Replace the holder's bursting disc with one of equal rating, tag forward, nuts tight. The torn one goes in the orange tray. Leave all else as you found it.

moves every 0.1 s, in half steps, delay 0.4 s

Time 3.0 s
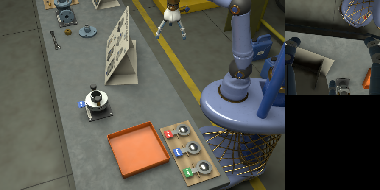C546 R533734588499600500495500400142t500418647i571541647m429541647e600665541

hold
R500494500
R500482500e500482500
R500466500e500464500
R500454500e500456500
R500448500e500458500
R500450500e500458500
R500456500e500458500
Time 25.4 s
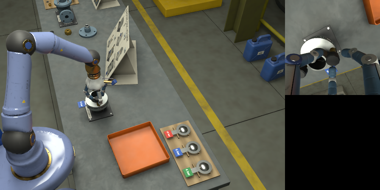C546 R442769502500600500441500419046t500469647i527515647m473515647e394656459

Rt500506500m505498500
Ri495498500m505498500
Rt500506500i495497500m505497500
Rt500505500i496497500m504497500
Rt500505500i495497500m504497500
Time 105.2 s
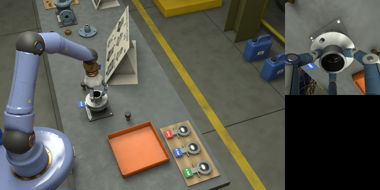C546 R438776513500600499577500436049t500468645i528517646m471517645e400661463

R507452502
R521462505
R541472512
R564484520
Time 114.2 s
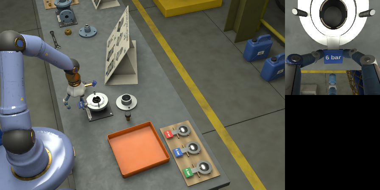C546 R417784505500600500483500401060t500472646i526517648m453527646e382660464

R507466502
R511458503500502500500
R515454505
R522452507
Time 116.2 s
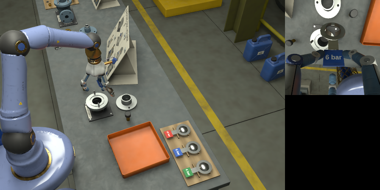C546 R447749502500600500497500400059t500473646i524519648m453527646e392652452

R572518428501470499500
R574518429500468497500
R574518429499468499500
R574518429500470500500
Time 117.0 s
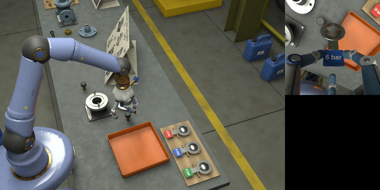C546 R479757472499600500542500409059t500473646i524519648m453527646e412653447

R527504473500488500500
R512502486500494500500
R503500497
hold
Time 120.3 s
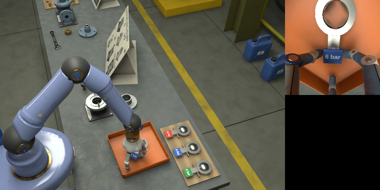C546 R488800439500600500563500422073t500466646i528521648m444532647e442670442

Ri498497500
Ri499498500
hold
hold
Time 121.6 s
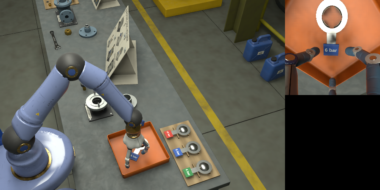C546 R491790439500600500559500419084t500461647i534520647m439536647e438666442

R613494513499548499500
R609502511499548499500
R600510508500548497500
R588518506500544497500
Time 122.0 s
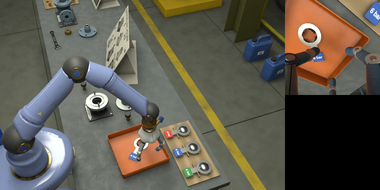C546 R511785442499600500532501405084t500461647i534520647m439536647e445675445

R572520504500538497500
R552518503502528496500
R533514500502518496500
hold
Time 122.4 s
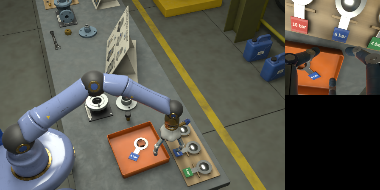C546 R530786444499600500502500400084t500461647i534520647m439536647e454689445

R506502500501502499500
hold
R500500500
hold
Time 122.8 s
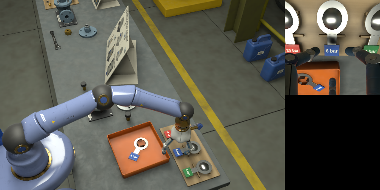C546 R540789444499600500483500401084t500461647i534520647m439536647e462703441

R497506500
R494514500
R492524500500502500500
R490532501
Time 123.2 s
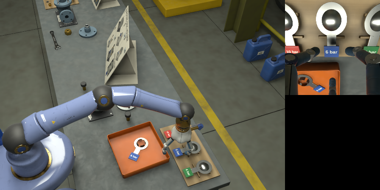C546 R540789444500600500483500401084t500461647i534520647m439536647e462704440

R490534501
R493530501
R497520500
R500512500
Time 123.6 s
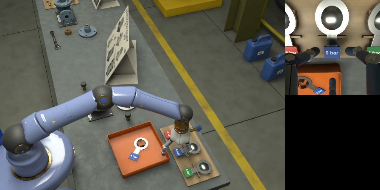C546 R539793444500600500482500402084t500461647i534520647m439536647e462704441

hold
hold
hold
R499500496
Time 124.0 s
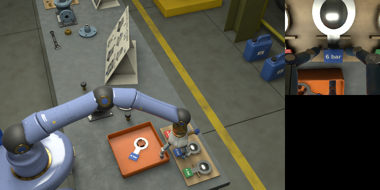C546 R538799445500600500482500402084t500461647i534520647m439536647e462706442

R497500494
hold
hold
hold
Rt500513500i489493500
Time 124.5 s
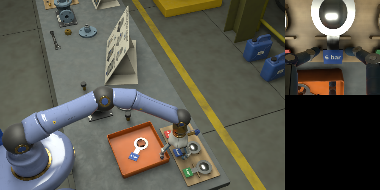C546 R537799444500600500482500402084t500461647i534520647m439536647e462706442

hold
hold
Rt500507499i493496499
Rt500510498i489492497
Rt500513497i486489495
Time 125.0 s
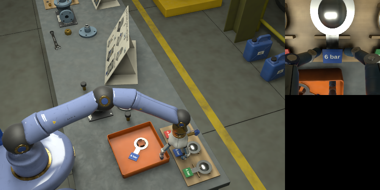C546 R537799444500600500482500402076t500468647i529517647m439536647e462706442

Rt500514496i484485493
Rt500515495i482481491
Rt500515493i482476488
hold
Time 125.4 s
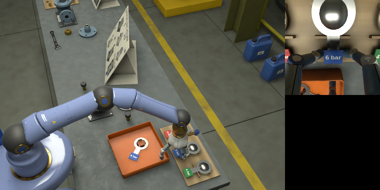C546 R537799444500600500482500402071t500472647i526518648m439536647e462706442

hold
hold
R500496500
R500492500
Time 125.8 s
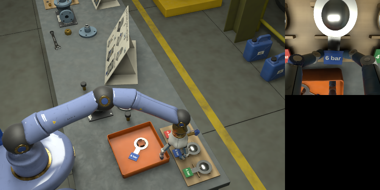C546 R537799444500600500482500402070t500472647i524518647m439536647e462706442

R500484500
R503476500
R504470502
R504464502
R506456503
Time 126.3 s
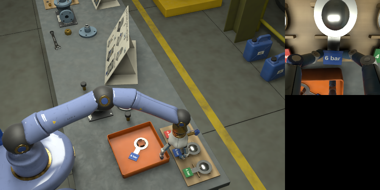C546 R537798444500600500482500402070t500471647i523518647m439536647e462705442

R507450502
R506448500
R503444500e493482501
R499440501
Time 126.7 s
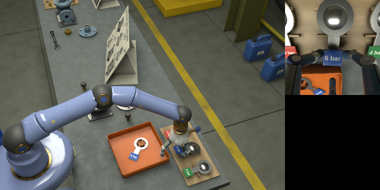C546 R538792444500600500482500402070t500471647i523517647m439536647e461703442

R494438500
R490438498
R483442502
R470450514
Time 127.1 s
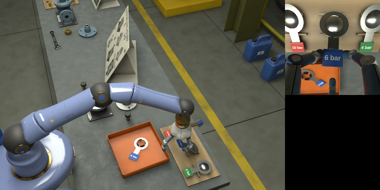C546 R539781444500600500482500402070t500471647i523517647m439536647e460699441

R455460528
R439472549
R427484562
R422490569
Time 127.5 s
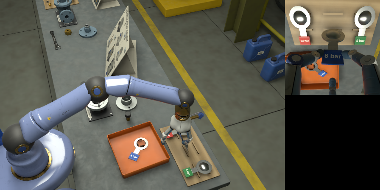C546 R537768445500600500482500402070t500471647i523517647m439536647e457691441

R421490570
R421490570
R418490570
R419490569
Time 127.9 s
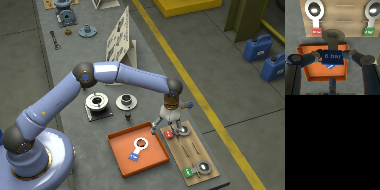C546 R525762454500600500483500402070t500471647i523517647m439536647e446679449

R421490570e435476527
R421492570
R419494572
R419494569
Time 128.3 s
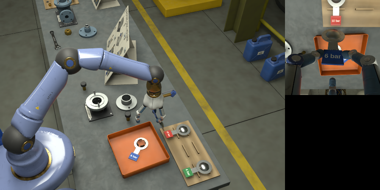C546 R508761469500600500483500402070t500471647i523517647m439536647e432671456

R419494569
R424496568
R427498565
R433500560
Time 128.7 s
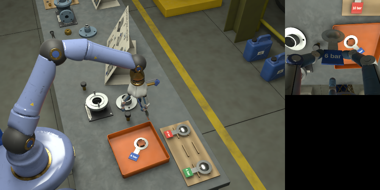C546 R490759484500600500483500402070t500471647i523517647m439536647e418666461

R437502556
R438504554
R440504553
R442504546
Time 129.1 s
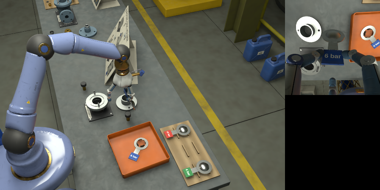C546 R473758498500600500483500402070t500471647i523517647m439536647e407663464

R443504539
R447502525
R449500509
R451500494
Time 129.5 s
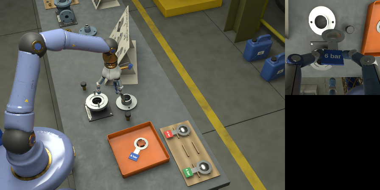C546 R460759510500600500482500402070t500471647i523517647m439536647e400664466

R451500485e465482483
R448498482
R447500481
R450502481500500500500
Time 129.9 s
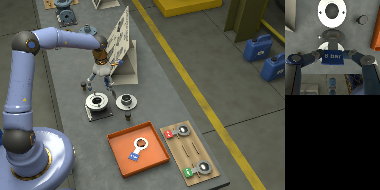C546 R448760516500600500483500402070t500471647i523517647m439536647e393662466

R451506482
R454514483
R454522483
R458530484
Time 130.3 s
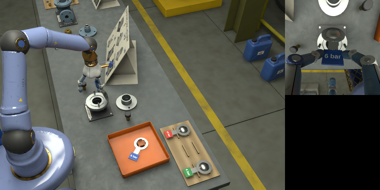C546 R436760512500600500483500402070t500471647i523517647m439536647e385657460

R464532487
R479522492
hold
hold
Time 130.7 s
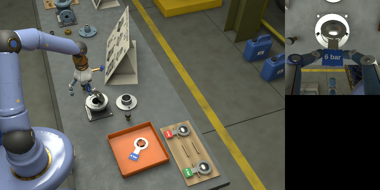C546 R427763508500600500483500402070t500471647i523517647m439536647e381655458

hold
R489518497
R480536494
R480540494
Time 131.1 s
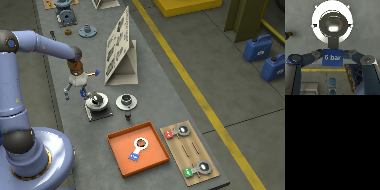C546 R422768506500600500483500402070t500471647i523517647m439536647e380655458

R483534494
R490524495
R494516497
hold
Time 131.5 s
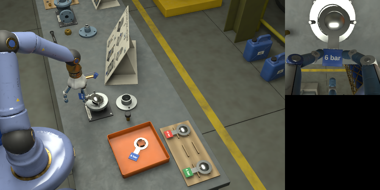C546 R419773506500600500483500402070t500471647i523517647m439536647e379656459

hold
hold
R500500500500498500500
R500504500500496500500
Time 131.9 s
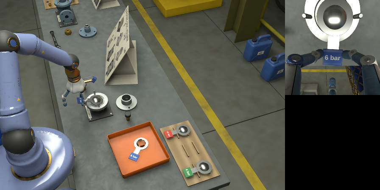C546 R417778505500600500482500402070t500471647i523517647m439536647e379658461

R501506499500494500500
R501508499500494500500
R501512499500492500500
R501514499500494500500
R501514499500496500500
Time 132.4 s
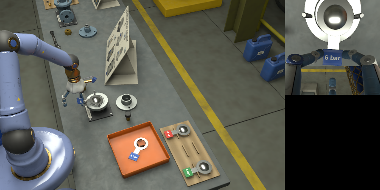C546 R417778505500600500484500401070t500471647i523517647m439536647e379658461

R500514500
R500514500
R500512500
R499508499
